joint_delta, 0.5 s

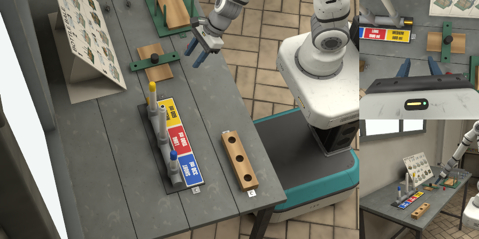R joints 23 11 139 86 17 67, 482 -108 114, 53 9 -84, 15 -99 -1, 46. Torso joints 499. Base. Camera 937 976 1617, -19 -49 -85, -94 34 1

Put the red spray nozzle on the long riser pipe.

R723597530698744038500 B500500500
